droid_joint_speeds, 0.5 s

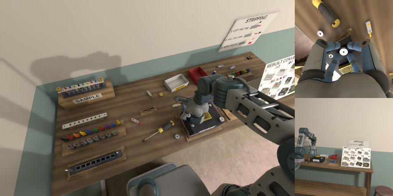R joints -12 -71 15 108 0 57 71, 263 395 105, 0 0 -100, 98 22 0, 36, tips 0 -27 158, 27 0 157, 0 27 158, -28 0 157. Torso joints 578. Base. Head 70 58. Camera -36 228 696, 18 50 -85, 94 -34 0

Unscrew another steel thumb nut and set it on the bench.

[0.00, 0.00, -0.01, 0.00, 0.01, 0.01, 0.06, 0.85, 0.000, 0.011, 0.000, -0.010, 0.000, 0.000, 0.000, -0.012, 0.000, 0.010, 0.000, 0.000, 0.000, 0.000, 0.000, 0.000, 0.00, 0.00]
